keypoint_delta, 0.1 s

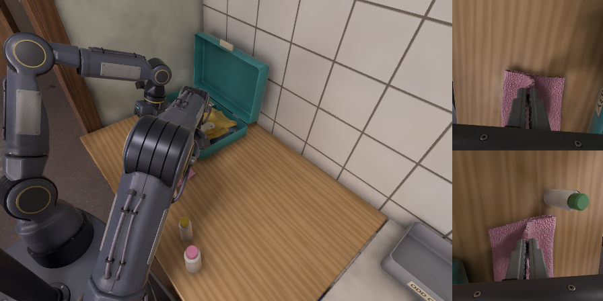R -124 606 535, -23 96 -19, -73 -30 -61, 4. L -248 607 685, -23 95 -20, 72 31 62, 4. Base. Camera 670, 2 71 71, 100 -3 0

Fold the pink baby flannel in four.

R514516512497499496491495491 L513516511497500499491496494 B500500500
